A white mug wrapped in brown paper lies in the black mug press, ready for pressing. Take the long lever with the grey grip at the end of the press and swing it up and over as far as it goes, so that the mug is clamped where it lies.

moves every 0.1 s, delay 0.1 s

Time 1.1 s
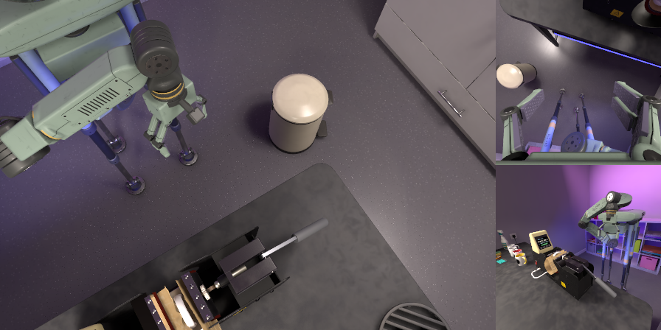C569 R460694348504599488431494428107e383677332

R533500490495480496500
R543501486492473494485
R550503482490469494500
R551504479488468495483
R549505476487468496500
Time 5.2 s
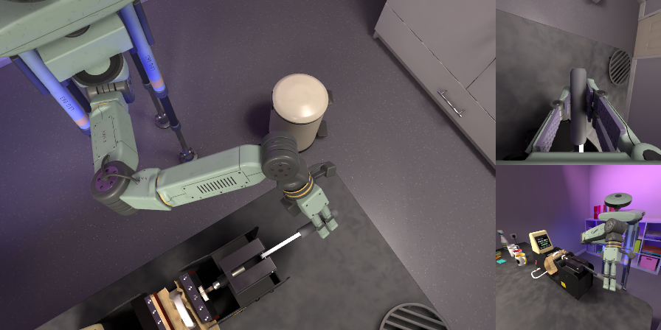C569 R537716303544584468546448428022e428702320

R491456494505516493500e501483508
R486457491505517493500
R482460489505517492500
R480466487506518492500
R479471486506518493500
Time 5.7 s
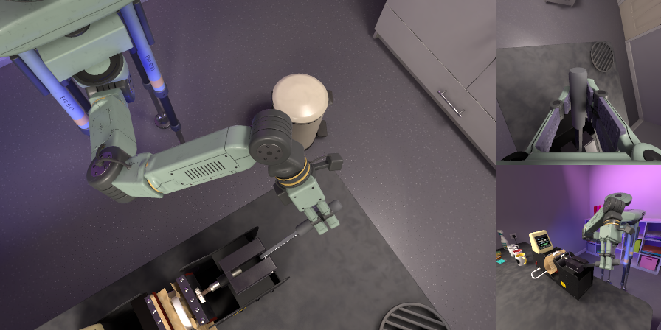C569 R532694300546581465517452414022e428693324

R478476486506518494500
R478480486506518494500
R479485486507519494500
R479487486508519493500
R481491487508518494500
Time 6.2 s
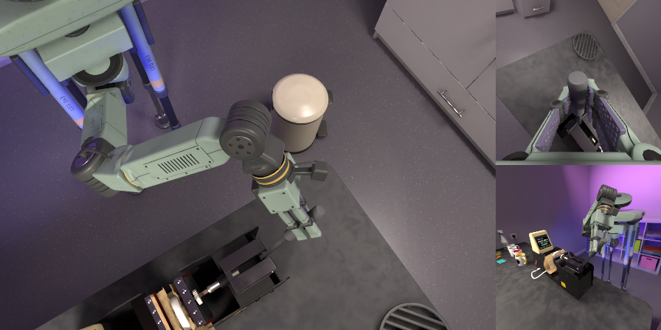C569 R522681294545579459484462409022e422687325

R482493488508517494500
R483495489508517494500
R483496489508518493500
R484498489508518493500
R486499491508517494500
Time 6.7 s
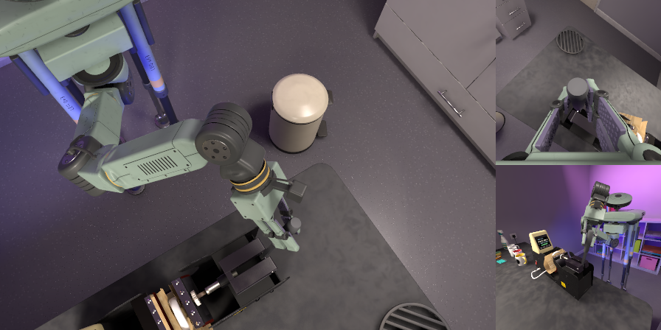C569 R513677288543579456452479415023e417685325

R486500491508516494500
R487500491508516493500
R487501491507517493500e495504497
R488502491507517493500
R488502491508517492500
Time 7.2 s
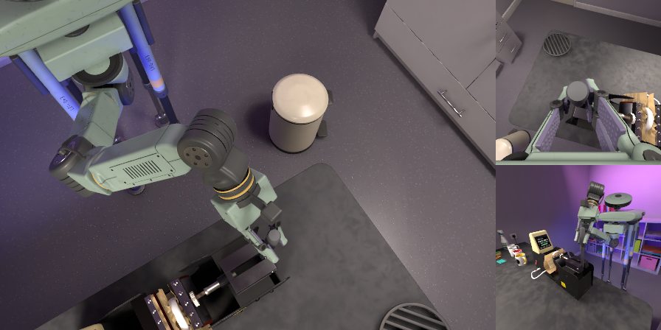C569 R505675284540579454427497431022e413685324

R488503491508517492500
R489503491507517493500
R489503492507516493500
R489504492507516493500
R489504492507516492500
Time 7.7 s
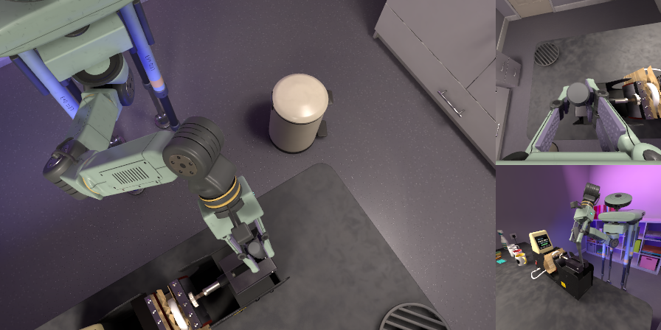C569 R499676280537580453411516457023e409686323

R489505492507516492500
R489505492506516492500
R489506492506516493500
R489507492507516493500
R489508491507516492500
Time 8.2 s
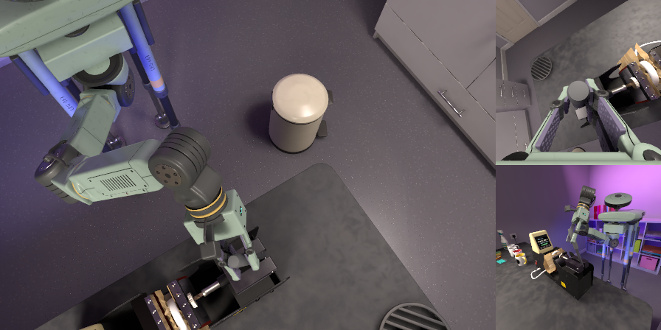C569 R493678276534580451406533488022e405688322

R488509491506517492500
R487511490506517492500
R487512490506516493500
R488513490505515493500e492511495
R490512491504513494500
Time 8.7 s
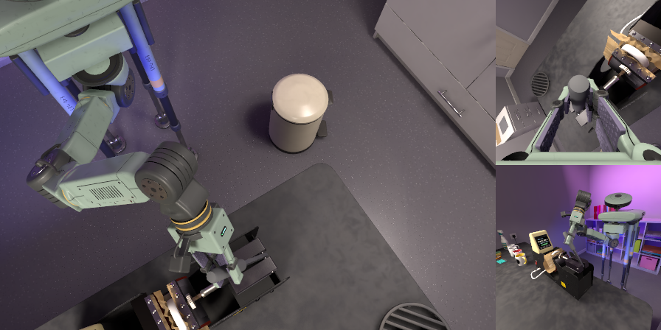C569 R485683272531581451413545520022e400691320

R493510493503510496500
R496506495502506498500
R499503497501503499500
hold
hold
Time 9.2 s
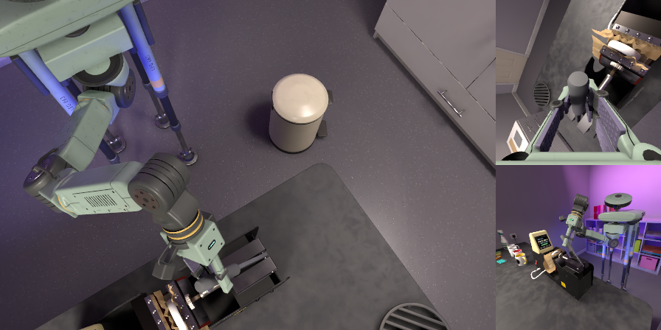C569 R482687270530582451421550536022e397694319

R500502498500500500518
hold
hold
hold
hold
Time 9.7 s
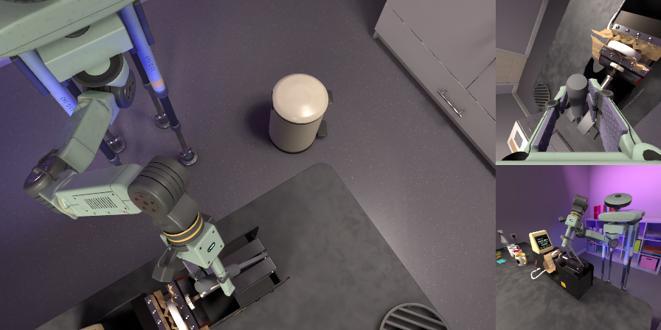C569 R481687269530582451421550536037e397695319

R500500500
R499497502500500500520
R497491506
R493482511500500500534
R490474515
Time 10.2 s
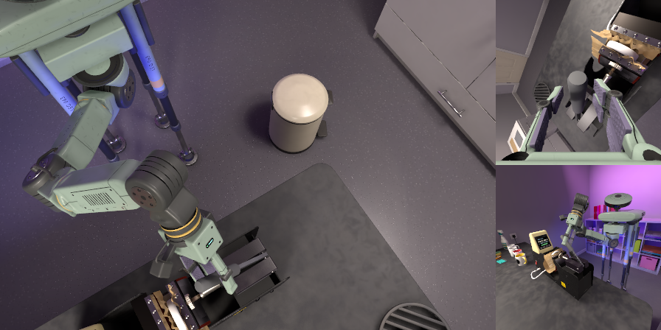C569 R481685271530582451421550536055e397694319

R488468519500500500537
R487465521
R488467520500500501540
R490472516500500501535
R493481512500500500500
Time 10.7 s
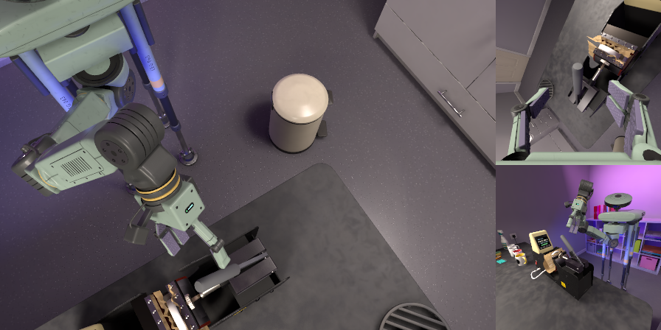C569 R474668281529582451421550536098e396684325

R495488507
R497493504
hold
hold
hold
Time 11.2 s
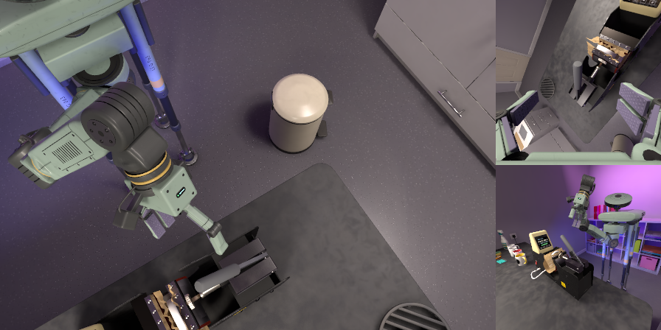C569 R473663284529582451421550536120e396680328

hold
hold
hold
hold
hold
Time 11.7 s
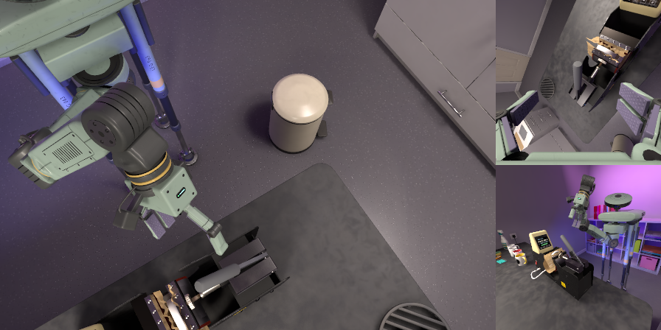C569 R473663284529582451421550536120e396680328

hold
hold
hold
hold
hold
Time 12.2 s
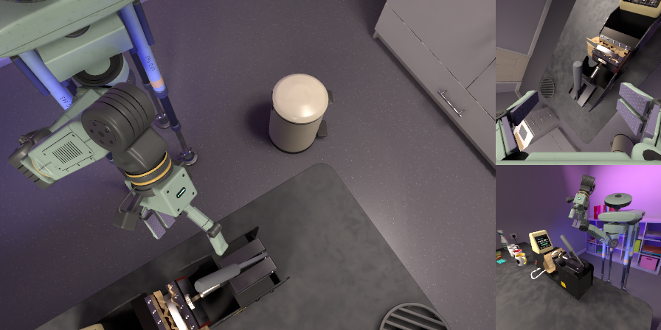C569 R473663284529582451421550536120e396680328

done
